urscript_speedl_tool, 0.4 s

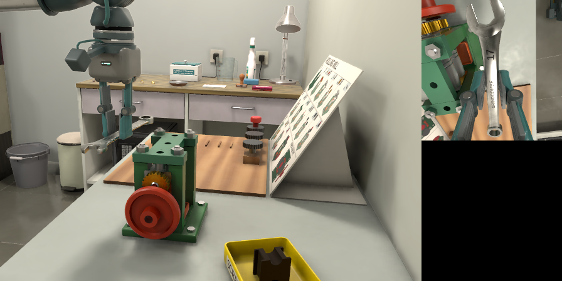R -153 170 645, 0 100 0, -95 0 30, 18. Base. Camera 336, 1 28 96, 100 -3 0

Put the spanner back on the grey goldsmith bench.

speedl(in_tool([0.069, 0.068, 0.199, 0.01, 0.00, -0.22]), a=5)
rq_move(255)
set_base([0.000, 0.000, 0.000])
